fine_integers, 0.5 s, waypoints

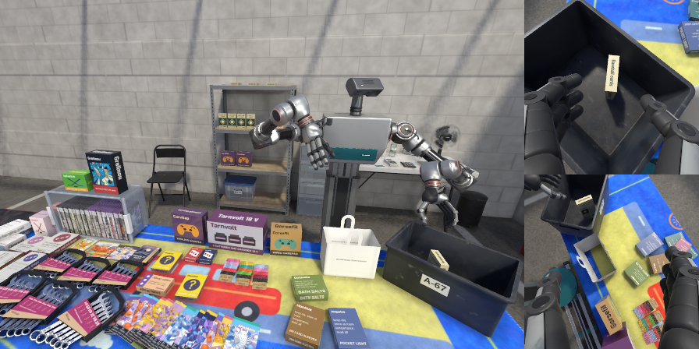R 627 -188 1251, 22 55 -81, 93 -37 0, 126, tips 0 -76 145, 23 74 147, 0 74 147, -23 74 147. L 573 286 985, 65 0 -76, 0 -100 0, 74, tips 0 47 145, 23 -45 147, 0 -45 147, -23 -46 146. Base. Camera 1578 -275 1525, -92 -16 -35, -17 98 1
62694,-18788,125058,-22300,-15129,-7277,12610,0,-7612,14472,2303,7366,14673,0,7365,14673,-2303,7365,14673,57276,28633,98500,-29473,35,-10811,7424,0,4709,14537,2303,-4514,14674,0,-4484,14699,-2303,-4578,14636,0,0,0

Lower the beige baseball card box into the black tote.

62721,-18770,125058,-22303,-15131,-7272,12610,0,-7528,14510,2303,7360,14675,0,7360,14675,-2303,7360,14675,56777,28576,99698,-29495,41,-10766,7501,0,4753,14535,2303,-4552,14674,0,-4521,14700,-2303,-4589,14628,-2,-6,1
